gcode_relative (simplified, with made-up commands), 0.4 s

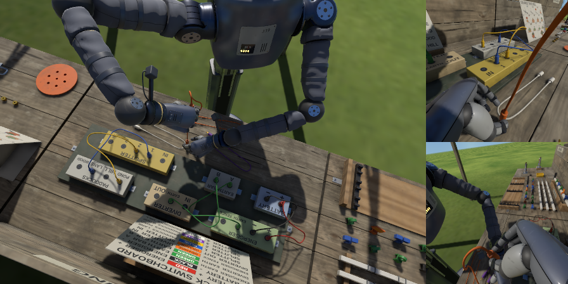R 337 -256 403, -58 34 -74, 50 87 0, 3, tips 12 33 124, 16 57 126, 6 46 62, -10 43 56, -22 42 51. L 286 -256 50, -54 -35 -76, -49 87 -5, 16, tips 15 -25 124, 15 -69 125, 7 -43 74, -10 -40 66, -22 -39 60. Base. Camera 765 -330 1081, -41 16 -90, 19 98 9

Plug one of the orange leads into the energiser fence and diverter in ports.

T1 G91 G1 X0.0 Y0.0 Z0.0 A0.0 B0.0 C0.0 S0.0
T2 G91 G1 X-6.7 Y-4.0 Z-9.8 A0.0 B0.0 C0.0 S16.5
